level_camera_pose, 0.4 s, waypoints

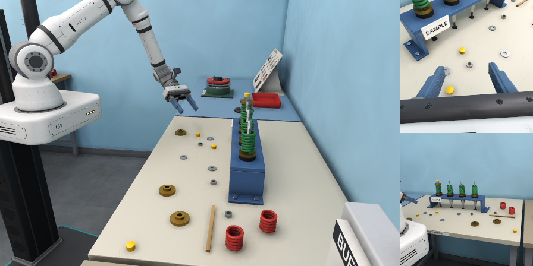R -47 374 1177, 54 55 -64, -73 -7 -68, 72. Base. Camera 507, 0 38 92, 100 -1 0
R488594544554555436427493432072 B500500500

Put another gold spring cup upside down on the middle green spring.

R479614556540547421411499454072
